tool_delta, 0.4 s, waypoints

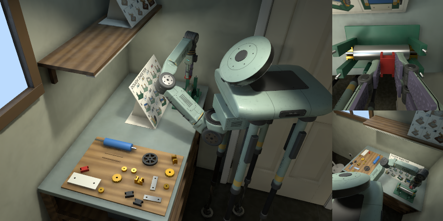R 166 888 1540, 0 100 -1, 32 1 95, 22. Base. Camera 1082, 2 61 79, 100 -3 0

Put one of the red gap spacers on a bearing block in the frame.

R487570506499500498490 B500500500
